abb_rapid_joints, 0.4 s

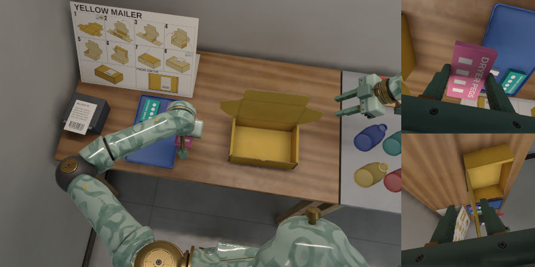R joints 81 34 -61 62 136 -104 -34, 601 -178 230, -3 62 -79, -100 -4 1, 38. L joints 76 57 -79 112 97 -98 83, 484 269 133, 20 0 -98, 5 100 1, 54. Torso joints 320. Base. Camera 86 168 1179, 36 5 -93, 15 -99 1
T_ROB_R: MoveAbsJ [80.7,33.6,-60.5,62.4,136.1,-104.0,-34.2], vmax, fine, tool0;
T_ROB_R: g_MoveTo 38.4;
T_ROB_L: MoveAbsJ [76.2,56.8,-78.6,112.4,96.7,-97.7,82.6], vmax, fine, tool0;
T_ROB_L: g_MoveTo 53.8;
Set_torso [320.4];
Set_base [0.0,0.0,0.0];

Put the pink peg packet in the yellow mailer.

T_ROB_L: MoveAbsJ [80.1,35.1,-83.5,105.4,96.3,-104.5,103.7], vmax, fine, tool0;
T_ROB_L: g_MoveTo 51.5;
